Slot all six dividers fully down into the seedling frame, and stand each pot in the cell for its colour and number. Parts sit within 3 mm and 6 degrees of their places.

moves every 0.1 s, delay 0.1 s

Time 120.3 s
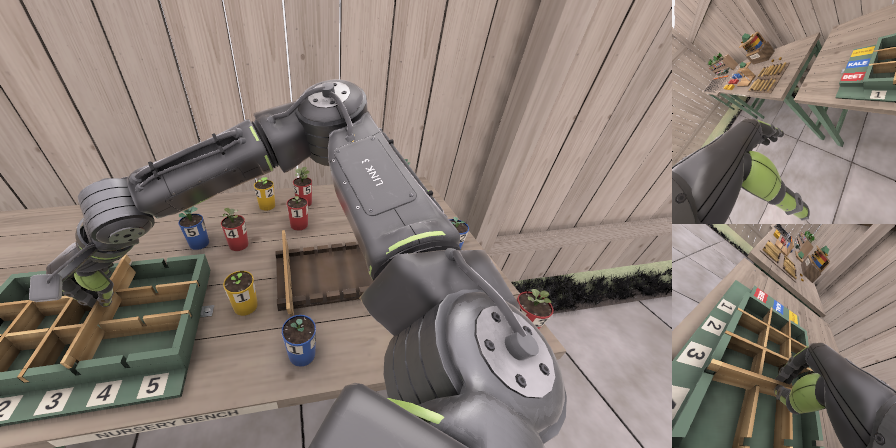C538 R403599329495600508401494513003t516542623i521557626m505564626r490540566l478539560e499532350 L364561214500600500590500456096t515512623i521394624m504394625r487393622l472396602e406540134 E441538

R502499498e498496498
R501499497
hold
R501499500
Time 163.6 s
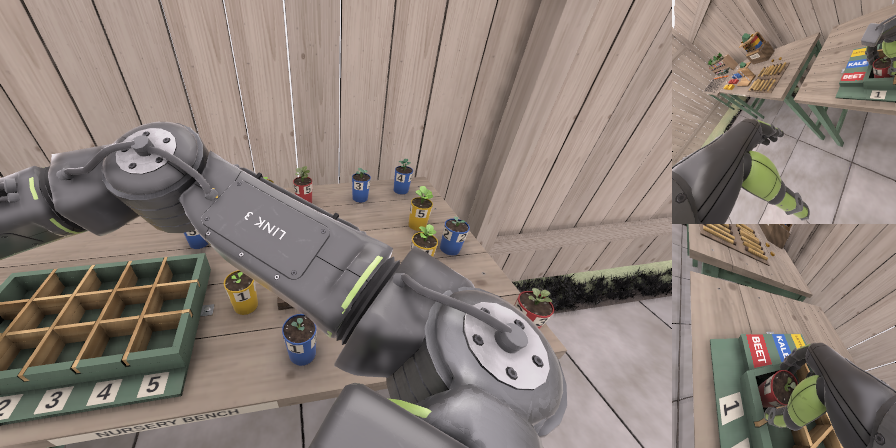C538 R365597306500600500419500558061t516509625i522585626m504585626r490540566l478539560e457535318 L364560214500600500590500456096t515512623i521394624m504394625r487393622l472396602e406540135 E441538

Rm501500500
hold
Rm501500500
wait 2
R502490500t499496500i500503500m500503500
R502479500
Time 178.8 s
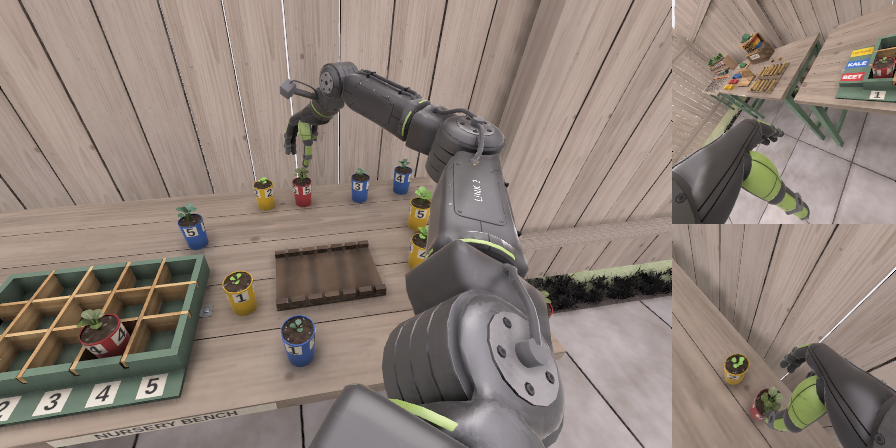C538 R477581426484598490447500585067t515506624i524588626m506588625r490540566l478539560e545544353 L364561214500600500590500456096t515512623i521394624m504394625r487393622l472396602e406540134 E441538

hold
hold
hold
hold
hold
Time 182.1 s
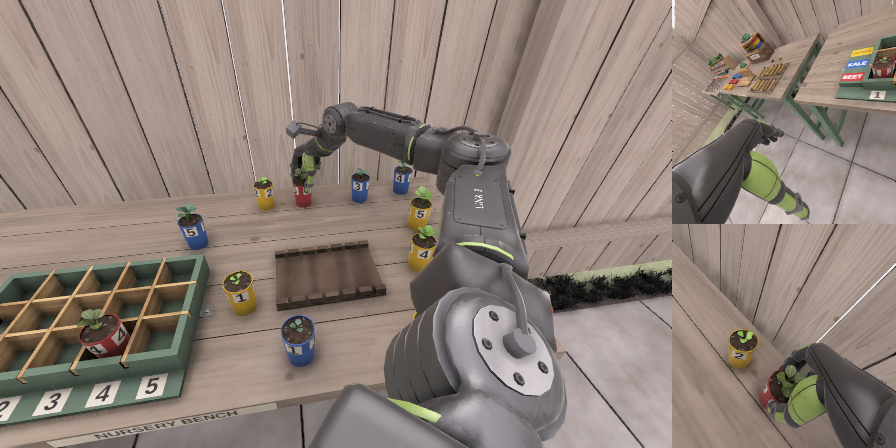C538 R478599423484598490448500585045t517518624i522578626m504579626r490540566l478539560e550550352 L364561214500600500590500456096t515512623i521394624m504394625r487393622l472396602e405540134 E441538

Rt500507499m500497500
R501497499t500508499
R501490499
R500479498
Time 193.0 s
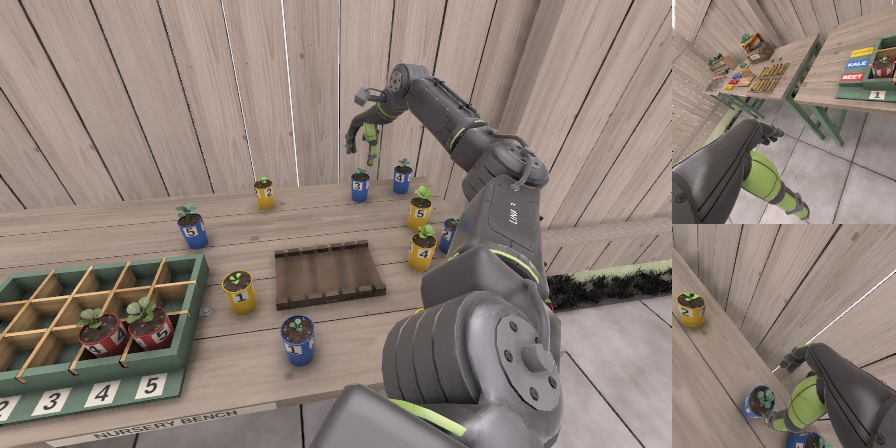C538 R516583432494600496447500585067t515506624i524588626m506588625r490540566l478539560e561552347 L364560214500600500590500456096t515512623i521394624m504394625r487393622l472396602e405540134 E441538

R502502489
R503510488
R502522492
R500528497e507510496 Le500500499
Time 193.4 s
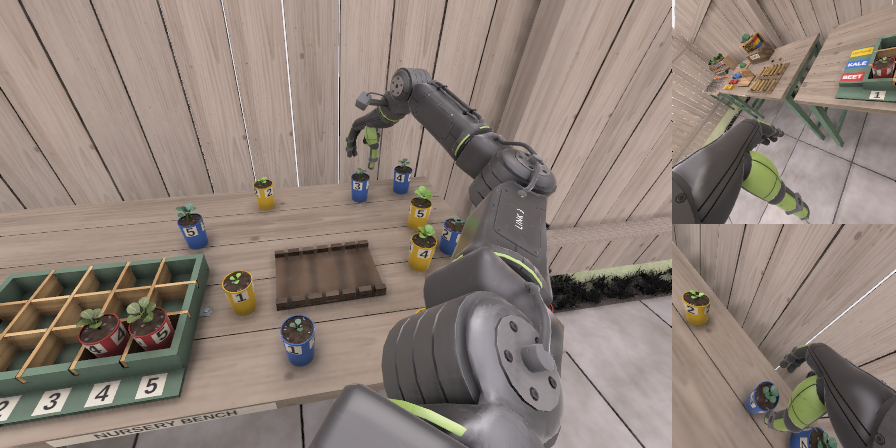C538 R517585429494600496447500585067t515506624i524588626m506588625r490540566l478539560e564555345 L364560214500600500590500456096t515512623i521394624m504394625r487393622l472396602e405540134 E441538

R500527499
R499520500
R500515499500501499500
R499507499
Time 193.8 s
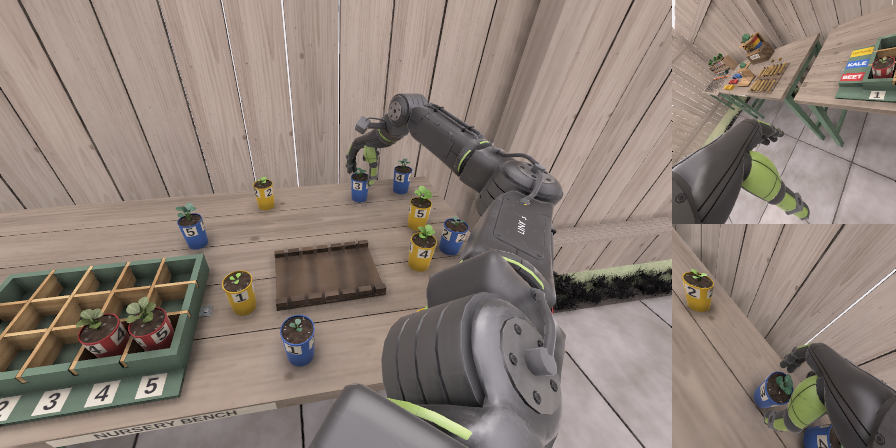C538 R517597428494600496447500585067t515506624i524588626m506588625r490540566l478539560e566558344 L364560214500600500590500456096t515512623i521394624m504394625r487393622l472396602e405540134 E441538

hold
R500499499
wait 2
Rt501510500i498495500m498496500
hold
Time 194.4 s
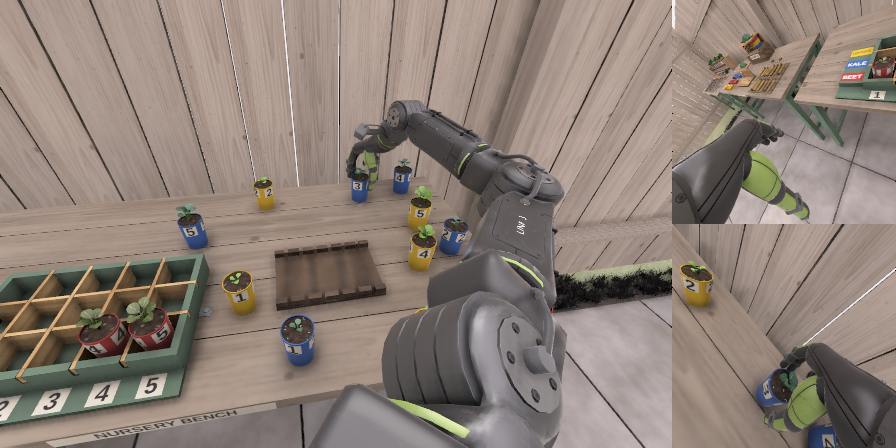C538 R517599429494600496448500585067t515506624i524588626m506588625r490540566l478539560e566558344 L364560214500600500590500456096t515512623i521394624m504394625r487393622l472396602e405540134 E441538

Rt501510500i498495500
Rt501507500i499495500m499497500
Ri500495500m499497501
Ri500495500
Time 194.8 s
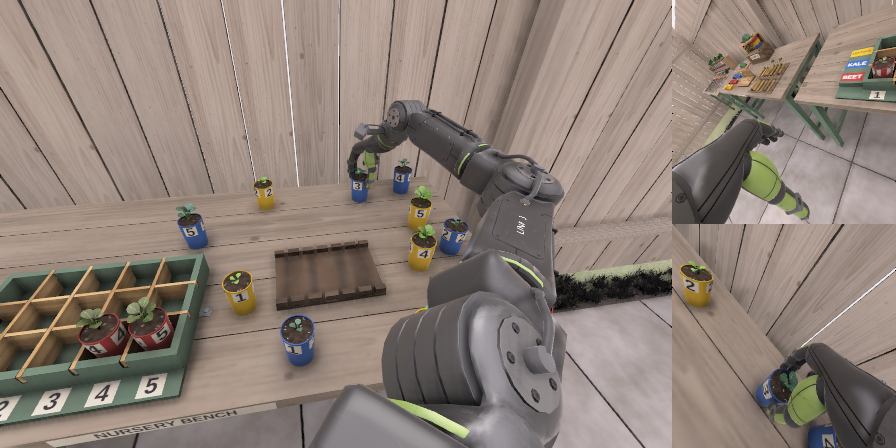C538 R517599429494600496448500585052t517516624i521583626m504584625r490540566l478539560e566558344 L364560214500600500590500456096t515512623i521394624m504394625r487393622l472396602e405540134 E441538

Rt500502500i500495500m500497500
Rt500503500m500496500
Rm500496500
Rm500496500
Rm500496500
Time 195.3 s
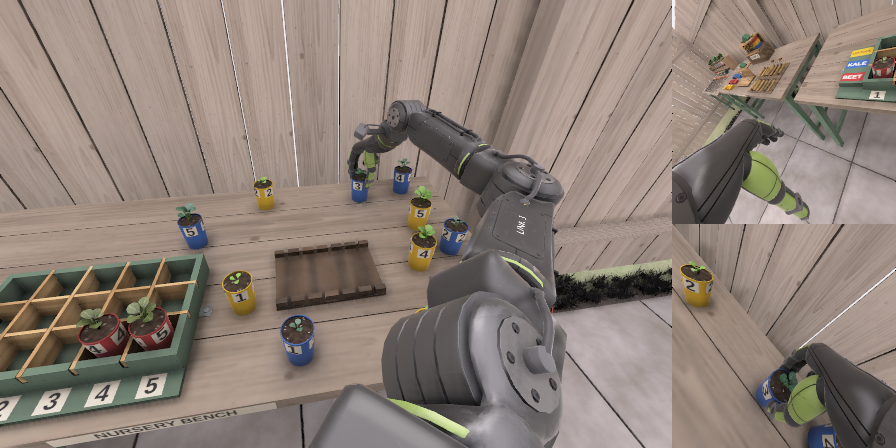C538 R517599429494600496448500585045t517518625i521579626m504578626r490540566l478539560e566558344 L364560214500600500590500456096t515512623i521394624m504394625r487393622l472396602e405540134 E441538

Rt500504499m500496499
R499497499
R499489499
R499478499
R497464496
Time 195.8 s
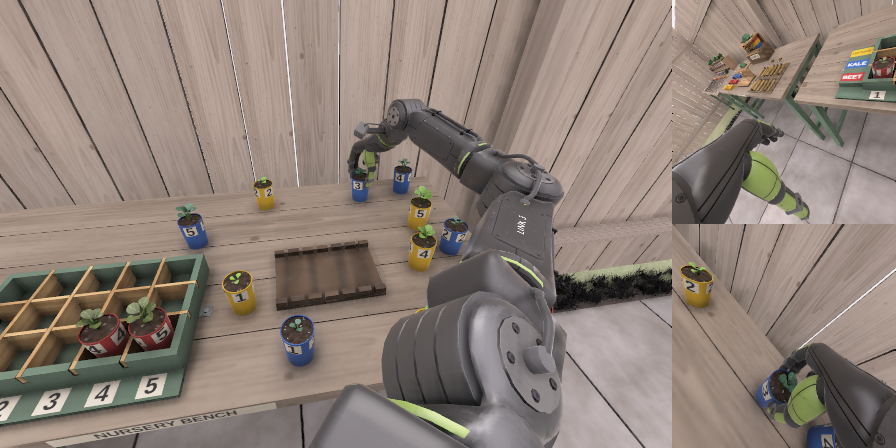C538 R517598428495600496448500585045t517517624i521578626m504576626r490540566l478539560e566558344 L364560214500600500590500456096t515512623i521394624m504394625r487393622l472396602e405540134 E441538

R493455492500499500500
R480460482500497500500
R467472472500496500500
R460486466500496500500
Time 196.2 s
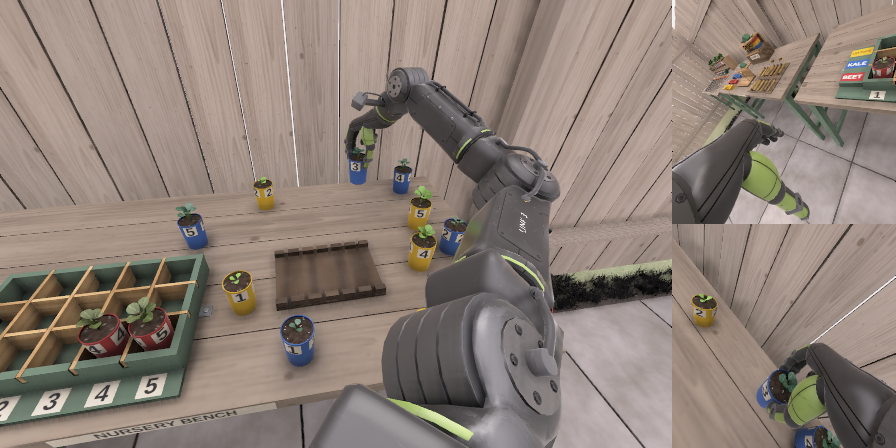C538 R515583426494600496447500585045t517517624i521578626m503576626r490540566l478539560e565556345 L364560214500600500590500456096t515512623i521394624m504394625r487393622l472396602e405540134 E441538

R457495464500496500500
R457499464500496500500
R456499464499496500500
R456499463499496500500
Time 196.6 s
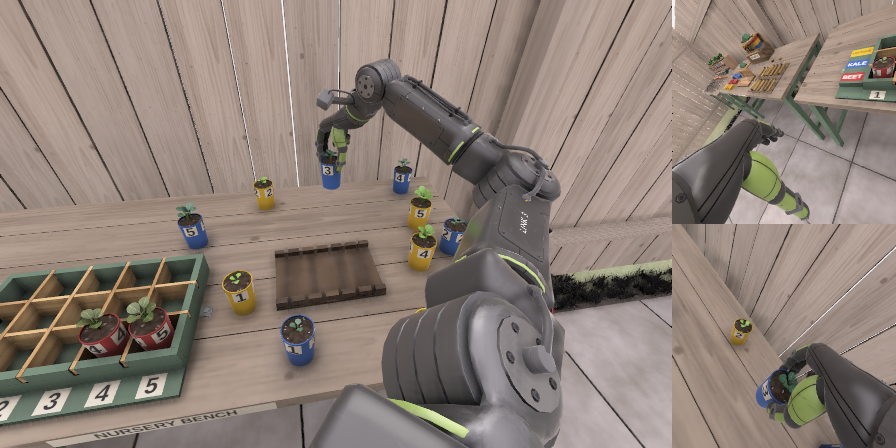C538 R495578410495600497442500581045t517517624i521578626m503576626r490540566l478539560e565555345 L364560214500600500590500456096t515512623i521394624m504394625r487393622l472396602e405540134 E441538

R456499463500496500500
R457499464500496500500
R457498464500495500500
R457499463500495500500e480485508
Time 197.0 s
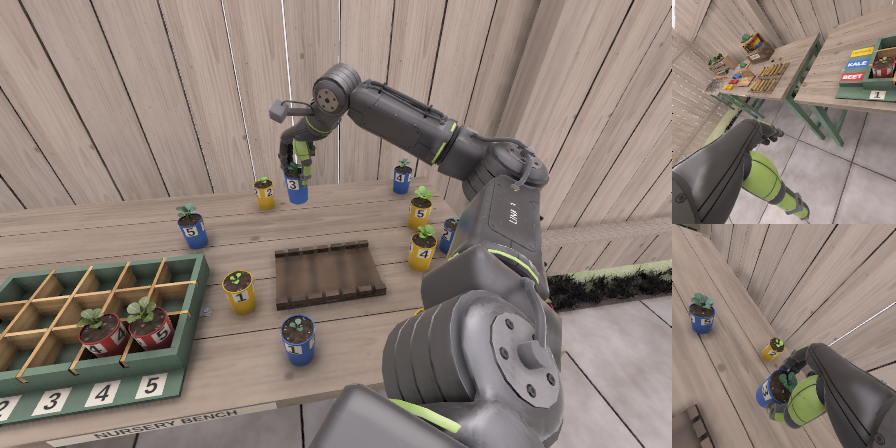C538 R476578395495600496437500578045t517517624i521578626m503576626r490540566l478539560e560552348 L364560214500600500590500456096t515512623i521394624m504394625r487393622l472396602e406540134 E441538

R457499463499496500500e478482508
R457498464499496501500e475480508
R457499464500496500500
R457498464500496500500
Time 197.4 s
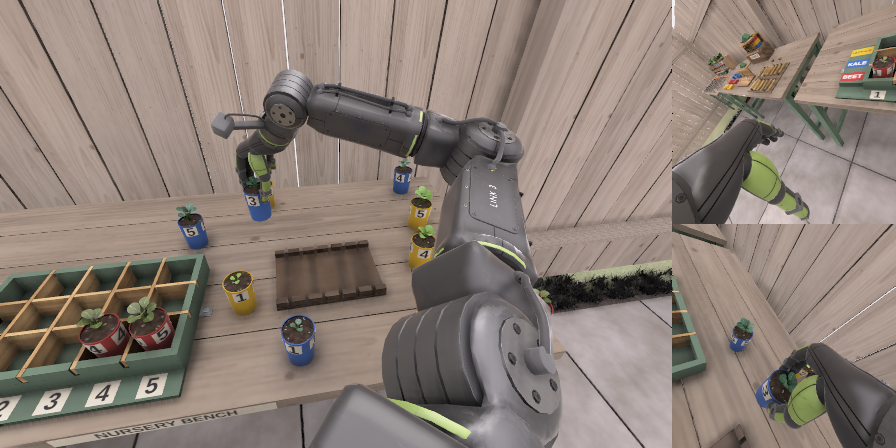C538 R457579380495600495432500573045t517517624i521578626m503576626r490540566l478539560e550544351 L364561214500600500590500456096t515512623i521394624m504394625r487393622l472396602e406540134 E441538

R457499464500496500500
R457499464500496501500
R458499463500496501500e460481501
R458498464500495500500e457480498
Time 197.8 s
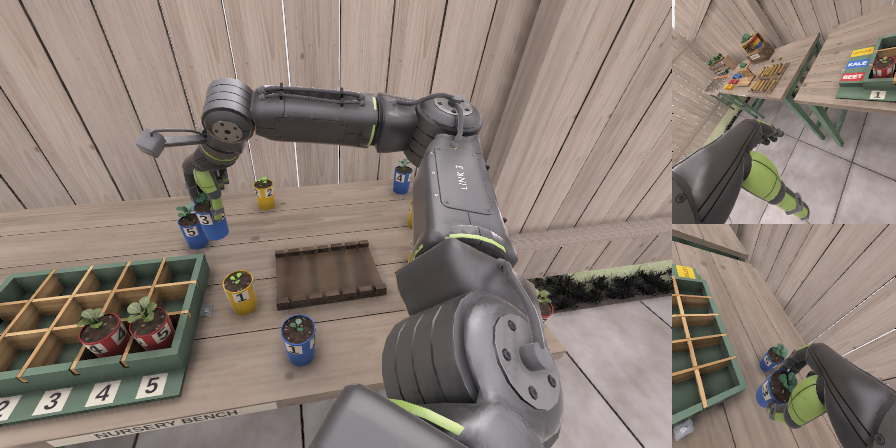C538 R438579364496600495428500569045t517517624i521578626m503576626r490540566l478539560e534536354 L364560214500600500590500456096t515512623i521394624m504394625r487393622l472396602e406540134 E441538

R458498464500495500500e456483496
R458499464500496501500e455487494
R458498464500496501500e454489491
R458498464500496500500e453489487
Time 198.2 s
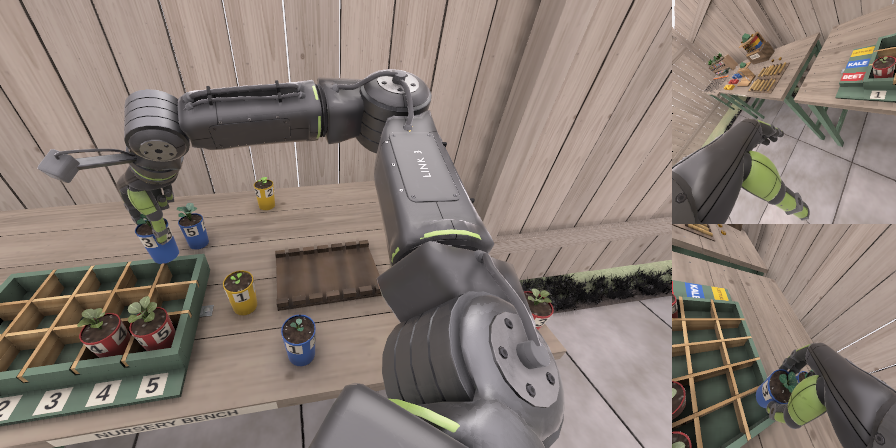C538 R419579349496600495423500564045t517517624i521578626m503576626r490540566l478539560e515529353 L364561214500600500590500456096t515512623i521394624m504394625r487393622l472396602e406540134 E441538

R459499464500496500500
R461502467500497501500
R466505471500498501500
R478509480
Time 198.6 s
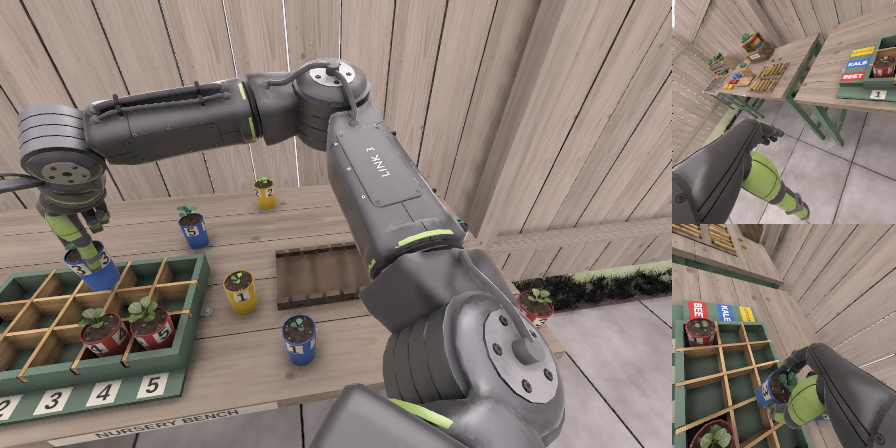C538 R401579334497600495420500560045t517517624i521578626m503576626r490540566l478539560e495526347 L364561214500600500590500456096t515512623i521394624m504394625r487393622l472396602e406540134 E441538

R489512490
R497508498
hold
hold
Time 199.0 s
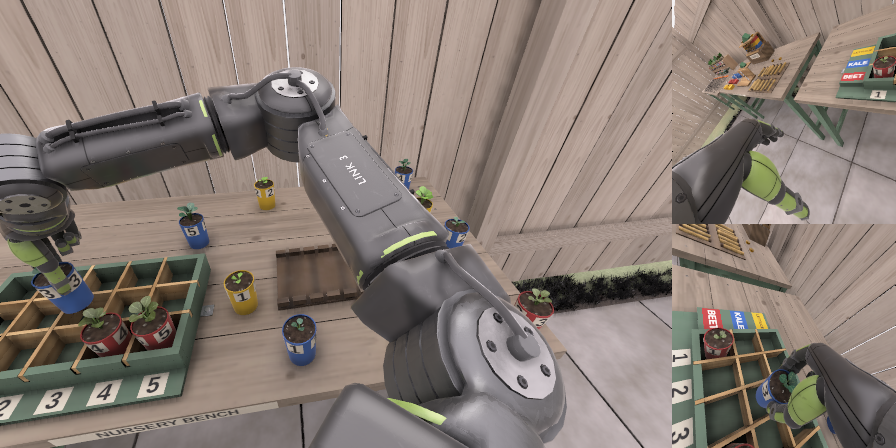C538 R394584328496600495419500559045t517517624i521578626m503576626r490540566l478539560e488528344 L364561214500600500590500456096t515512623i521394624m504394625r487393622l472396602e406540134 E441538

R502498500
hold
hold
R502498501e501496499
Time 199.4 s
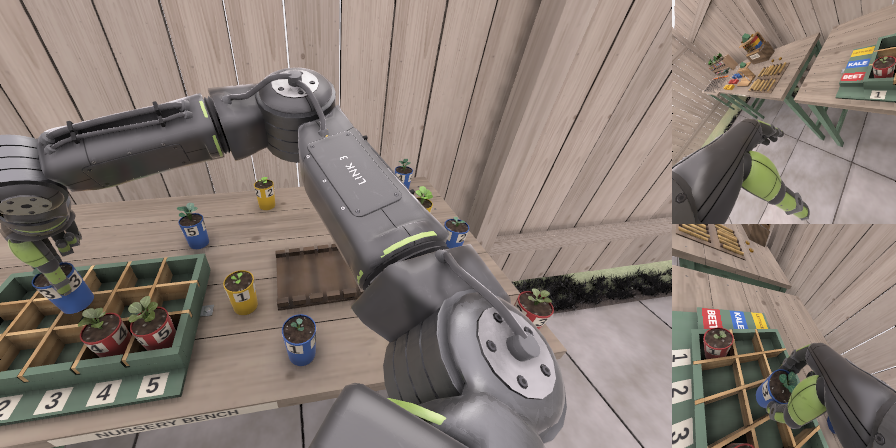C538 R394584328496600495419500559045t517517624i521578626m503576626r490540566l478539560e488528344 L364561214500600500590500456096t515512623i521394624m504394625r487393622l472396602e406540134 E441538

R504498502
hold
hold
hold
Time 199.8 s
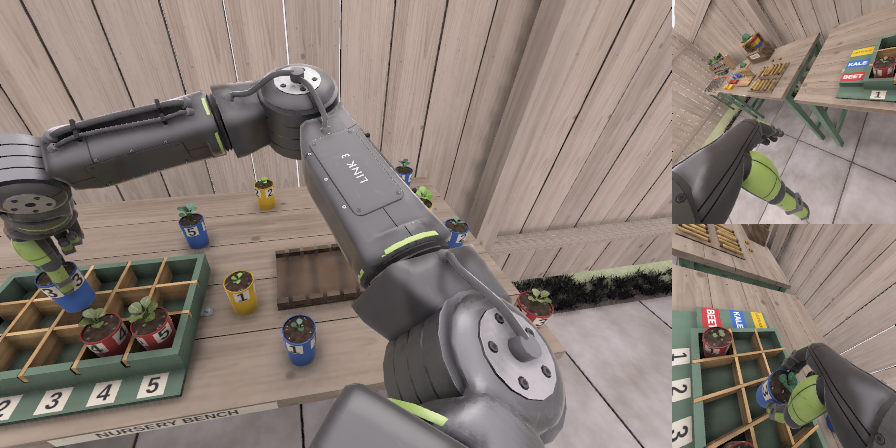C538 R394584328496600495419500559045t517517624i521578626m503576626r490540566l478539560e488527344 L364561214500600500590500456096t515512623i521394624m504394625r487393622l472396602e406540134 E441538

hold
R501499500
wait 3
R502506499
R503514498
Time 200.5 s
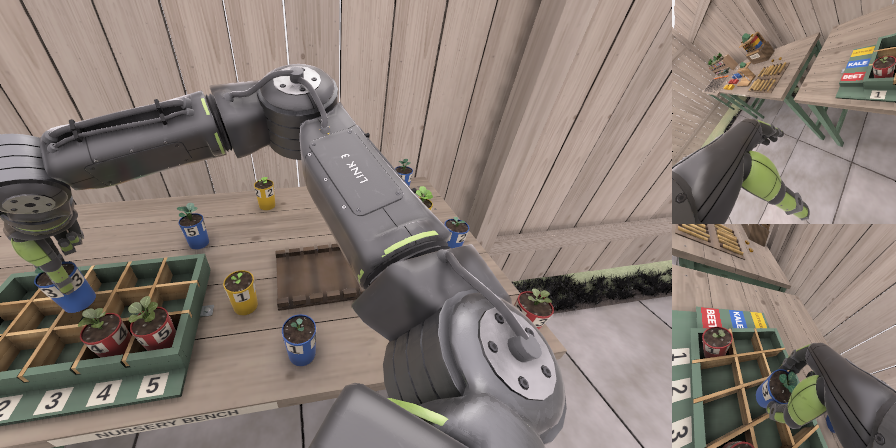C538 R394584328496600495419500559045t517517624i521578626m503576626r490540566l478539560e488527344 L364561214500600500590500456096t515512623i521394624m504394625r487393622l472396602e406540134 E441538

R503521499
R502522500
R502519500
R501513500
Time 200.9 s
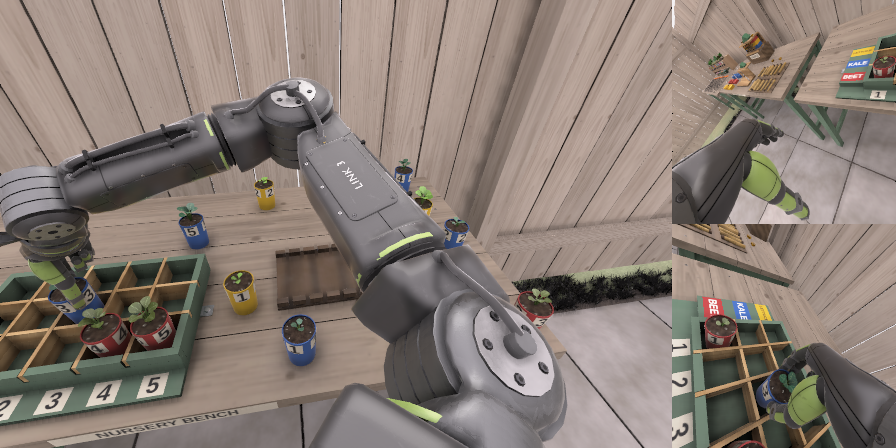C538 R395593328496600495419500559045t517517624i521578626m503576626r490540566l478539560e487531345 L364561214500600500590500456096t515512623i521394624m504394625r487393622l472396602e406540134 E441538

R501508500
R501505500
R501502501
hold
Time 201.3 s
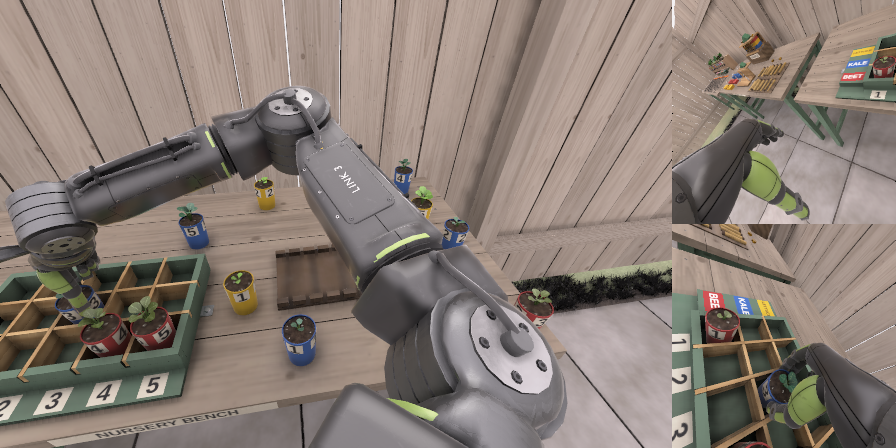C538 R395597328496600495419500559044t517517624i521578626m503576626r490540566l478539560e487533345 L364561214500600500590500456096t515512623i521394624m504394625r487393622l472396602e406540134 E441538

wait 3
R502500500t500504500i500498500
Rt500501500i500499500m500499500
Rt500499500i500501500m500501500
Rt500497500i500503500m500504500
Rt500495500i500505500m500505500
R501499500t499493500i501506500m501507500
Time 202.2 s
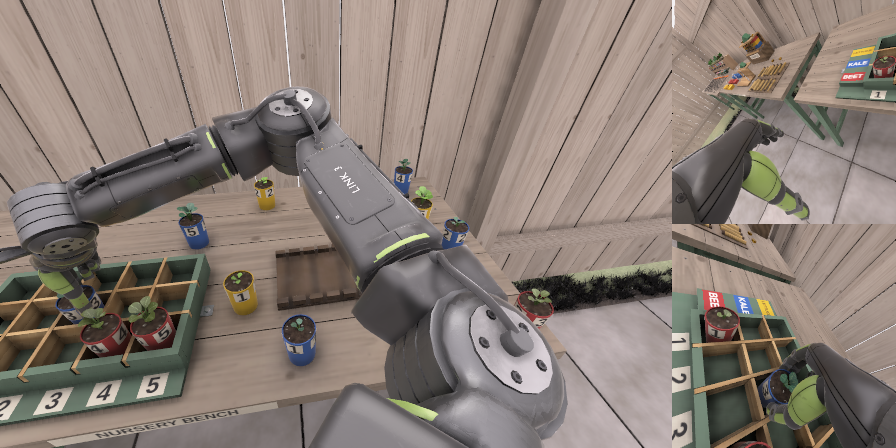C538 R395597328496600495419500559048t517516624i521579626m503578626r490540566l478539560e487533345 L364561214500600500590500456096t515512623i521394624m504394625r487393622l472396602e406540134 E441538

Ri501504500m502505500
Rt499497500i502501500
Rt499499500
Rm501500500
hold
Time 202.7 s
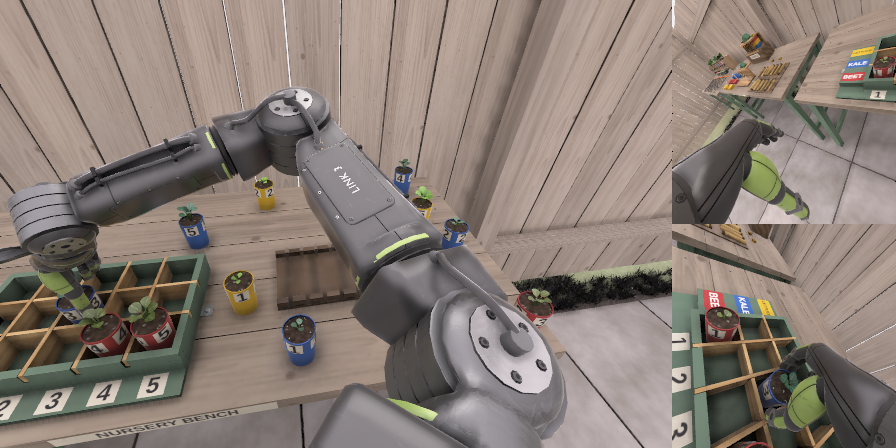C538 R395597328496600495419500559060t515509625i524584626m506584626r490540566l478539560e487533345 L364561214500600500590500456096t515512623i521394624m504394625r487393622l472396602e406540134 E441538

hold
R501490500t500497500i500504500m500504500
R502479500e503489498
R504466503t500497500e508483498
R509459506499501500500e513482500
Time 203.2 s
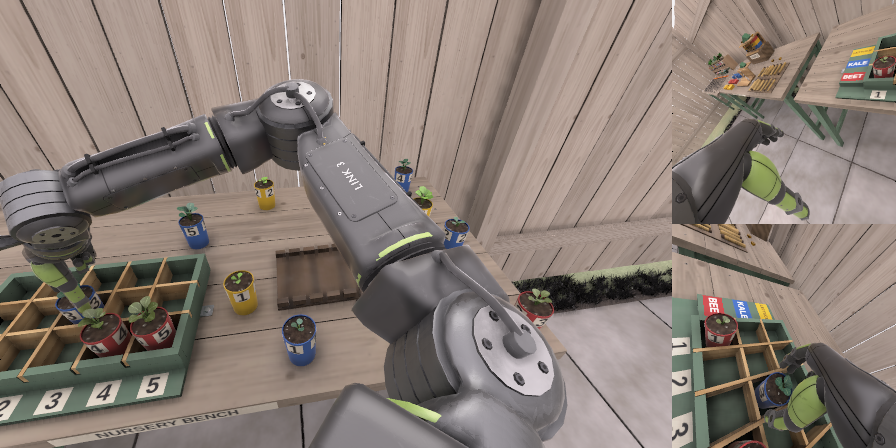C538 R395592328496600495419500559066t515507625i524588626m506588626r490540566l478539560e487531345 L364561214500600500590500456096t515512623i521394624m504394625r487393622l472396602e406540134 E441538

R522466516499505500500e524486506
R535479526500509500500
R543491532500512500500
R545496534499513501500
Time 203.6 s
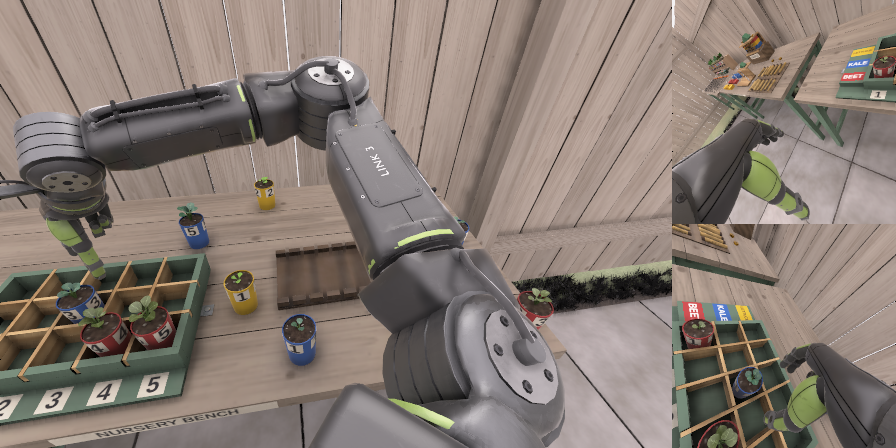C538 R406579336495600495425500566067t515506625i524588626m506588626r490540566l478539560e497525347 L364561214500600500590500456096t515512623i521394624m504394625r487393622l472396602e406540134 E441538

R545499534499513500500e542505512
R545500533500513500500e542506509
R544500533500513500500e541508507
R544500533499513500500e540511505
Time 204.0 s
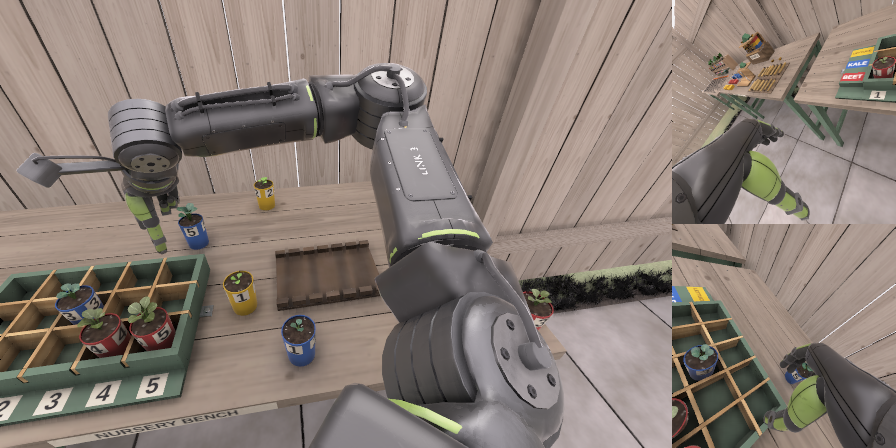C538 R425579350493600495440500580067t515506625i524588626m506588626r490540566l478539560e516528352 L364561214500600500590500456096t515512623i521394624m504394625r487393622l472396602e406540134 E441538

R544499533499514500500
R544499533500514500500
R544499533500513500500
R544499532500513500500
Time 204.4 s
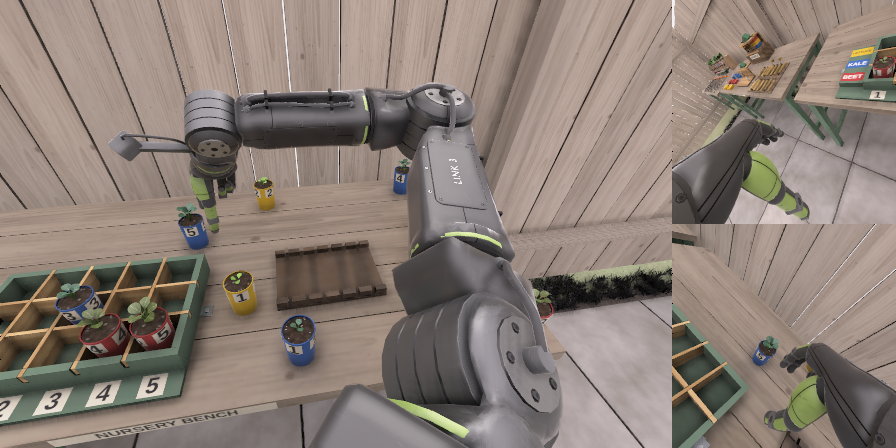C538 R444579365491600496457500590067t515506625i524588626m506588626r490540566l478539560e533534354 L364561214500600500590500456096t515512623i521394624m504394625r487393622l472396602e406540134 E441538

R544499532500513500500
R544499533500513500500
R544499533500513501500
R544499533500514501500
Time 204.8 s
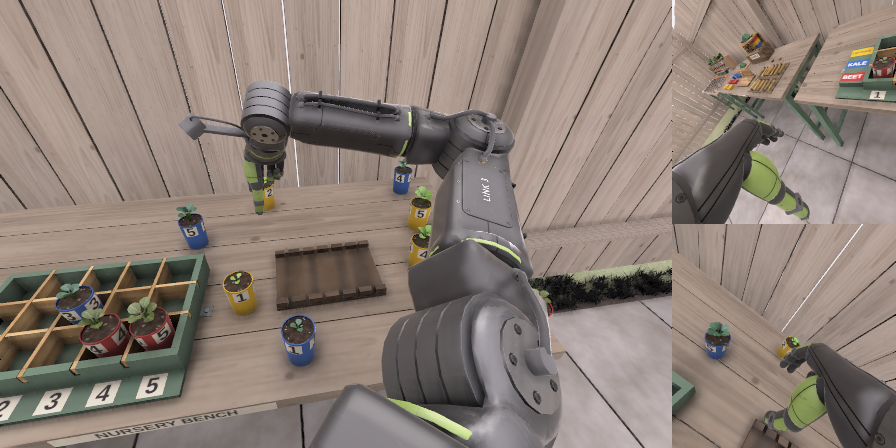C538 R460579377490599497474500596067t515506625i524588626m506588626r490540566l478539560e548543352 L364561214500600500590500456096t515512623i521394624m504394625r487393622l472396602e406540134 E441538

R544499533500514500500
R543499532500513500500
R543499532500513500500
R544499533501513500500
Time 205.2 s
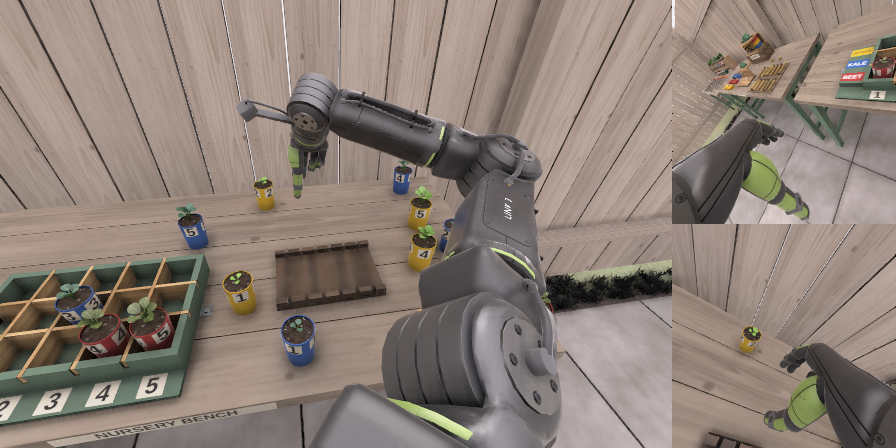C538 R482579394489599499496501600067t515506625i524588626m506588626r490540566l478539560e558551348 L364561214500600500590500456096t515512623i521394624m504394625r487393622l472396602e406540134 E441538

R544499533501514500500
R543500532500514500500e509512494
R543499532500513501500e506511495
R543499532501513501500e505508496
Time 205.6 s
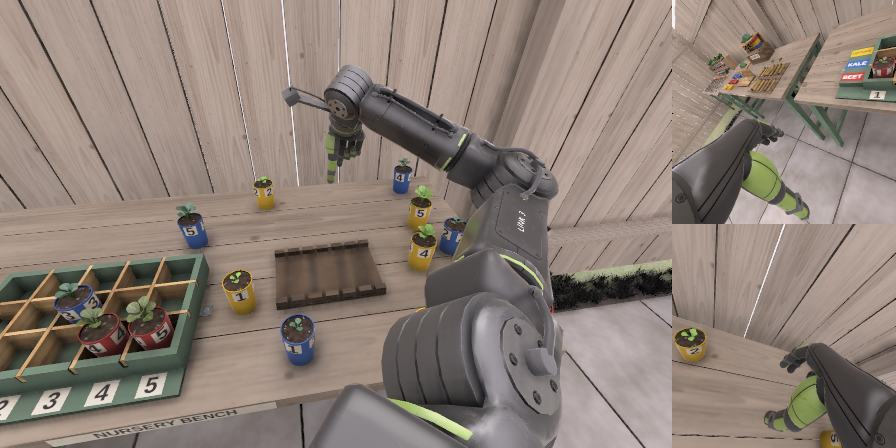C538 R499579406488599501514501599067t515506625i524588626m506588626r490540566l478539560e564555345 L364560214500600500590500456096t515512623i521394624m504394625r487393622l472396602e405539134 E441538

R543498532501514500500e503504497
R543500532500514500500
R543500532500513500500
R543499533501513500500
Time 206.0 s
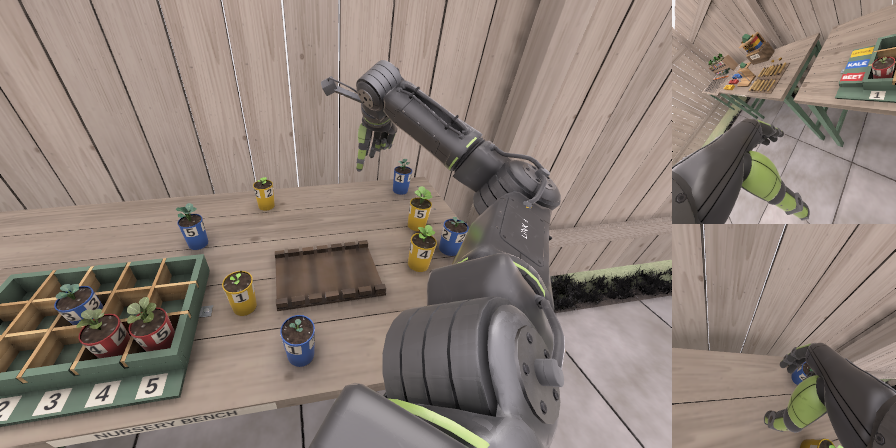C538 R520580422488599503536501593067t515506625i524588626m506588626r490540566l478539560e566558344 L364561214500600500590500456096t515512623i521394624m504394625r487393622l472396602e405540134 E441538

R542498533501514500500
R542498532501513500500
R538499529502511500500
R533502525502509500500
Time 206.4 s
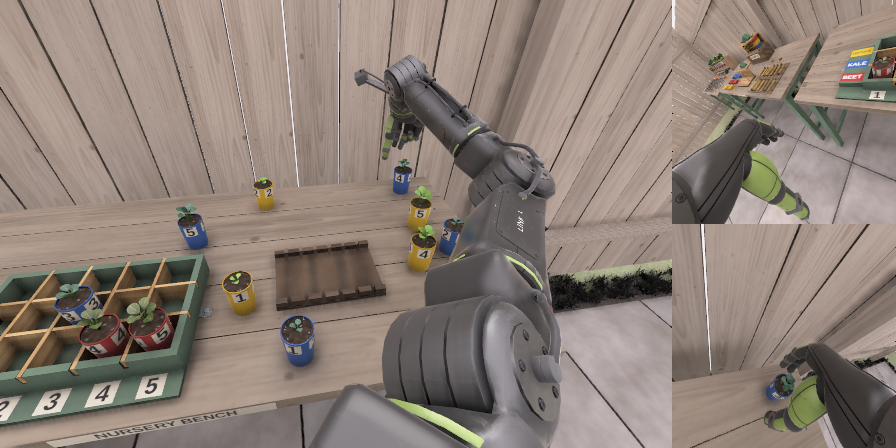C538 R539580436488599506553501585067t515506625i524588626m506588626r490540566l478539560e563555346 L364561214500600500590500456096t515512623i521394624m504394625r487393622l472396602e405540134 E441538

R522506518501505500500
R511509510
R504506504
hold
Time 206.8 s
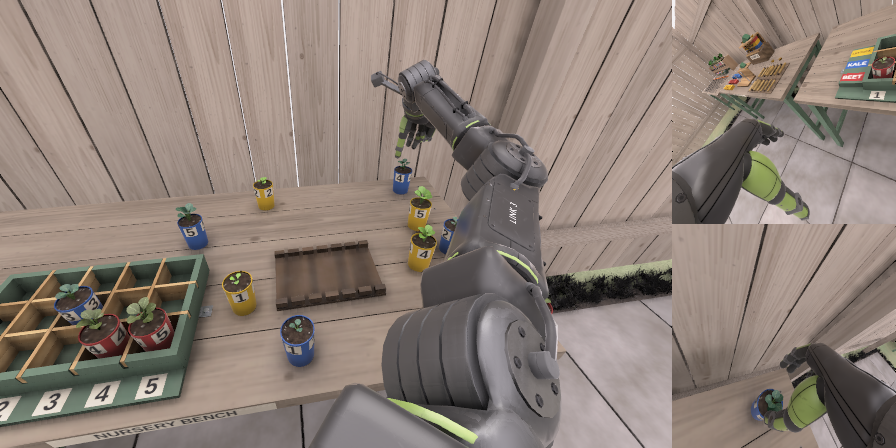C538 R548583443488599507559501581067t515506625i524588626m506588626r490540566l478539560e560552347 L364560214500600500590500456096t515512623i521394624m504394625r487393622l472396602e405540134 E441538

hold
hold
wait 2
R498498498
R497498498
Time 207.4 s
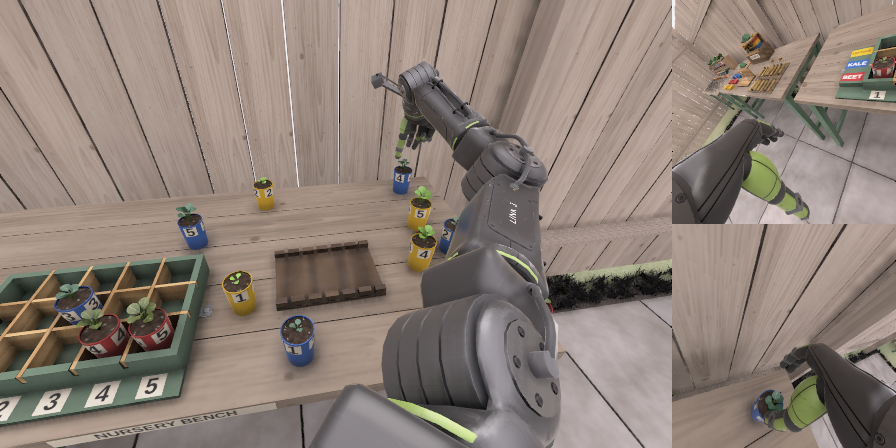C538 R548584443489599508558500581067t515506625i524588626m506588626r490540566l478539560e560552347 L364560214500600500590500456096t515512623i521394624m504394625r487393622l472396602e405540134 E441538

R498499498
hold
hold
R500500493
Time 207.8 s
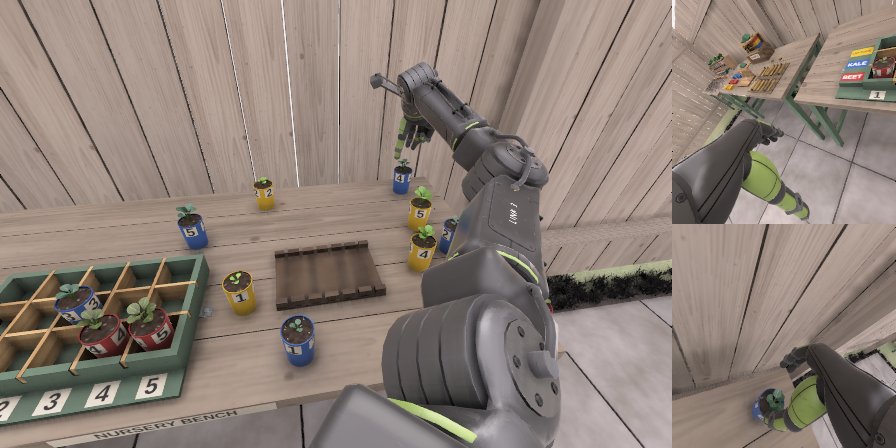C538 R547584443489599508558500581067t515506625i524588626m506588626r490540566l478539560e560552347 L364561214500600500590500456096t515512623i521394624m504394625r487393622l472396602e405540134 E441538

R500504487
R501516488
R500526494
R500528498e504510496
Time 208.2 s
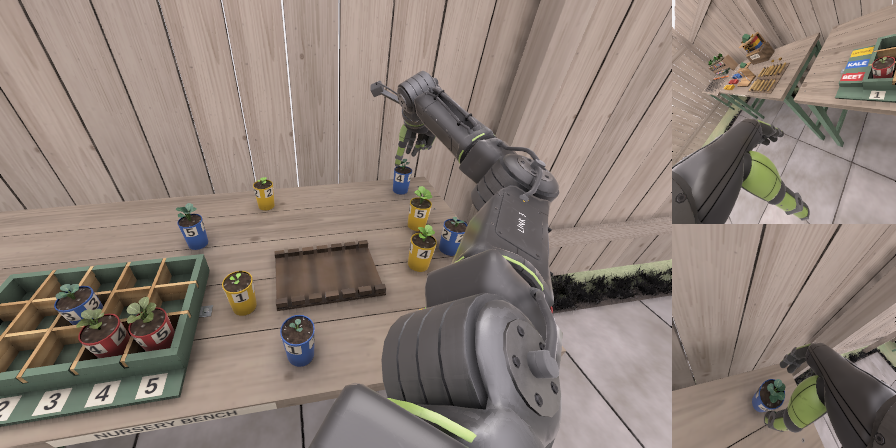C538 R548589439489599508559500581067t515506625i524588626m506588626r490540566l478539560e564556345 L364560214500600500590500456096t515512623i521394624m504394625r487393622l472396602e405540134 E441538

R499523499
R499516499
R499510499
R499504499
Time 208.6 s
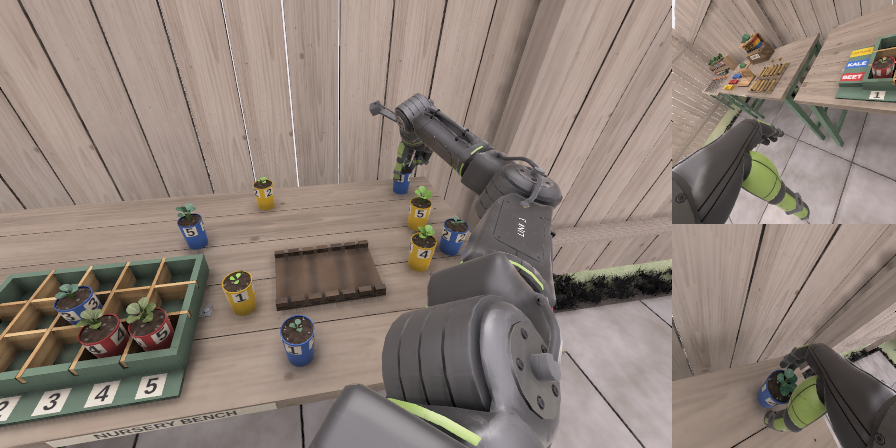C538 R548598439489599508558500581067t515506625i524588626m506588626r490540566l478539560e566559343 L364560214500600500590500456096t515512623i521394624m504394625r487393622l472396602e405540134 E441538

R500501499
hold
hold
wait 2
R499497499
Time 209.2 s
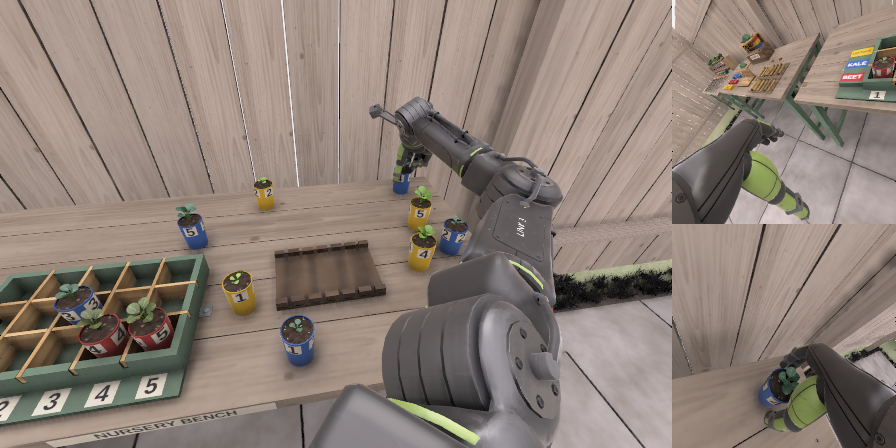C538 R548599439489599508558500581067t515506625i524588626m506588626r490540566l478539560e566559343 L364560214500600500590500456096t515512623i521394624m504394625r487393622l472396602e405540134 E441538

hold
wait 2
Rt501510500i498495500m498496500
hold
Rt501510500i498495500m498496500
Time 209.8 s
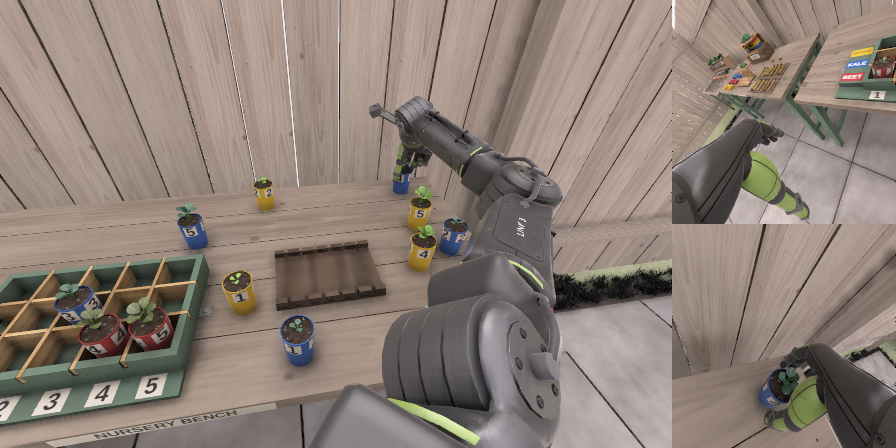C538 R548599439488599508558500581064t515508625i523587626m505587626r490540566l478539560e566559343 L364560214500600500590500456096t515512623i521394624m504394625r487393622l472396602e405540134 E441538

Rt501507500i499495500m499496500
Ri500495500m500496500
Ri500495500m500496500
Ri500495500m500496500
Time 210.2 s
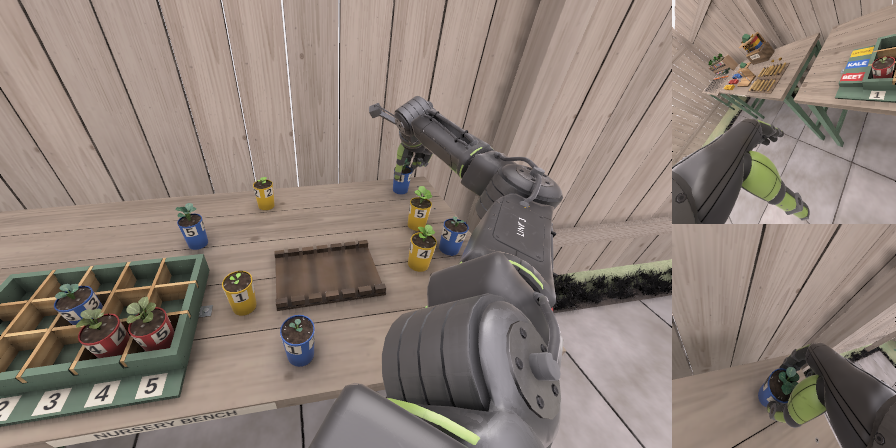C538 R548599439488599508558500581048t517518625i521580626m504582626r490540566l478539560e566559344 L364560214500600500590500456096t515512623i521394624m504394625r487393622l472396602e405540134 E441538

hold
Rm500496500
hold
Rt500503500m500496500
Ri500498500
R500497500
R500489500
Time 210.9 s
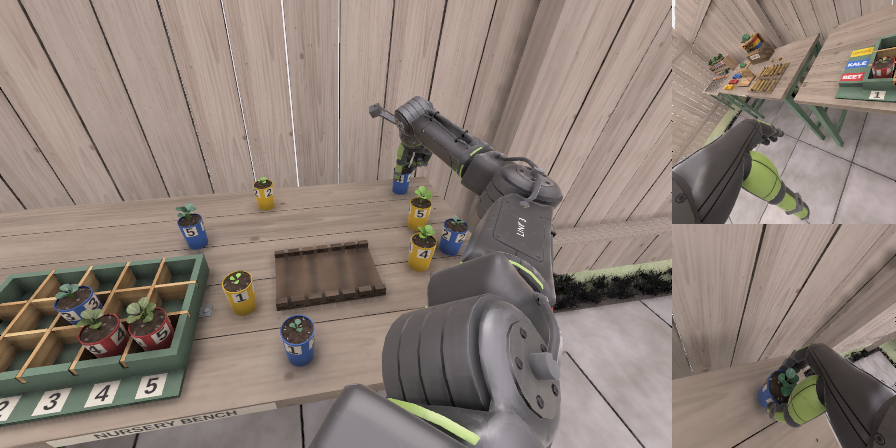C538 R548599439488599508558500581045t517517625i521577626m504576626r490540566l478539560e566559343 L364560214500600500590500456096t515512623i521394624m504394625r487393622l472396602e405540134 E441538

R499479499
R497465497
R493456495501499500500
R479459489501494500500
